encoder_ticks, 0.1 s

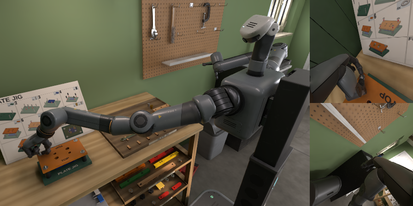R joints 48 105 -61 133 44 -98 105, 474 -470 179, -5 -36 -93, 49 -82 29, 96, tips 17 -13 122, 29 106 123, 6 107 125, -18 107 121. L joints 42 59 -6 34 32 -59 30, 568 774 70, 0 0 -100, -54 -84 0, 5, tips 17 -30 107, 25 -59 109, 6 -45 65, -13 -42 58. Torso joints 665. Base. Camera -226 828 687, 64 -59 -49, -67 -74 1
2598,3239,1356,3565,2548,938,3246,96,17,-13,122,29,106,123,6,107,125,-18,107,121,2522,2720,1984,2433,2407,1376,2394,5,17,-30,107,25,-59,109,6,-45,65,-13,-42,58,665,0,0,2048

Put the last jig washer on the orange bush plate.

2598,3240,1356,3566,2548,939,3246,96,17,-13,122,29,106,124,6,107,125,-18,107,121,2522,2721,1985,2434,2407,1375,2395,7,17,-29,107,25,-61,109,6,-45,65,-13,-42,58,665,0,0,2048
